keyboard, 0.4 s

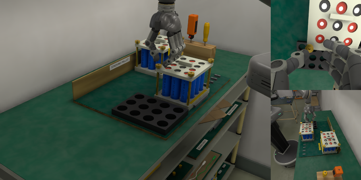R 112 424 1108, 0 100 0, 85 0 -53, 32, tips 0 -28 176, 30 25 178, 0 26 179, -30 25 178. Base. Camera 623, 1 45 89, 100 -2 0

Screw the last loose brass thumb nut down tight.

> d16 r4 s11 q37 middle 0 0 -1
